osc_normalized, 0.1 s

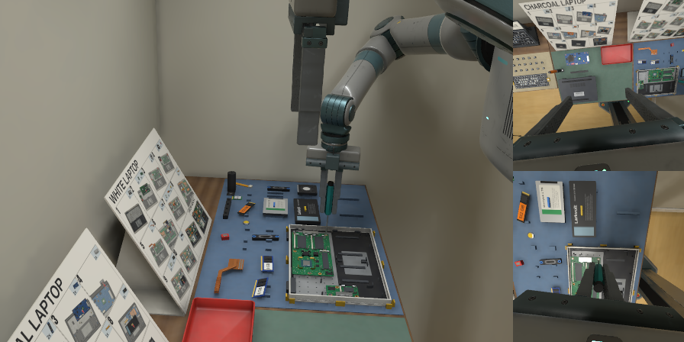R 353 -390 94, 0 0 -100, -99 16 0, 19. L 485 193 513, 0 0 -100, 0 -100 0, 128. Base. Camera 550 908 736, -1 -92 -39, -100 -1 3

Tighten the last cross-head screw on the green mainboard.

[0.000, 0.000, 0.000, -0.001, -0.001, -0.337, 0.99, 0.000, 0.000, 0.000, 0.000, 0.000, 0.000, -1.00, 0.000, 0.000, 0.000]
